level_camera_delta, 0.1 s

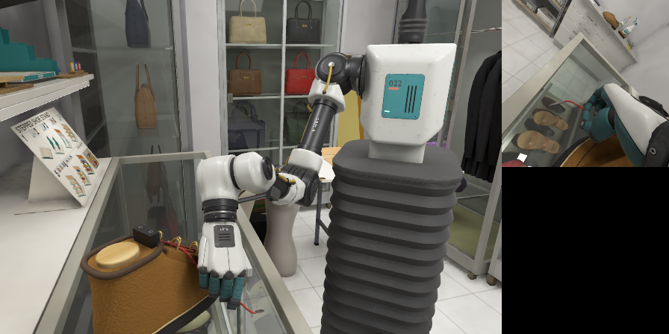R -41 406 489, -9 100 -2, 21 0 -98, 0, tips 18 46 106, 18 58 108, 7 45 63, -10 43 56, -22 42 51. Base. Camera 446, 0 31 95, 100 0 0

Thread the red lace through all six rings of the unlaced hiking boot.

R498511486500500500500t505522481i505478484m500500501r500500500l500500500 B500500500
